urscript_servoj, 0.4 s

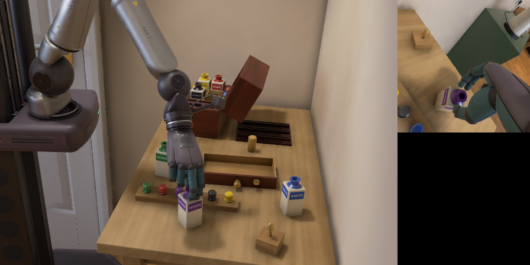R joints 12 28 -19 114 -52 22 93, 442 -284 98, -1 0 -100, 27 -96 0, 36, tips 15 21 124, 23 71 126, 7 73 125, -10 40 66, -21 39 59. Torso joints 665. Base. Camera 443 -1122 667, 1 89 -45, 100 0 3
servoj([0.2049, 0.4826, -0.3397, 1.9824, -0.9127, 0.3855, 1.6253])
rq_move(159)
set_thumb([0.015, 0.021, 0.124])
set_index([0.023, 0.071, 0.126])
set_middle([0.007, 0.073, 0.125])
set_ring([-0.010, 0.040, 0.066])
set_little([-0.021, 0.039, 0.059])
set_torso([0.665])
set_base([0.000, 0.000, 0.0000])

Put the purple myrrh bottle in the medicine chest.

servoj([0.1962, 0.4936, -0.3497, 1.9850, -0.9225, 0.3735, 1.6437])
rq_move(194)
set_thumb([0.015, 0.026, 0.124])
set_index([0.023, 0.062, 0.126])
set_middle([0.007, 0.066, 0.126])
set_base([0.000, 0.000, -0.0001])
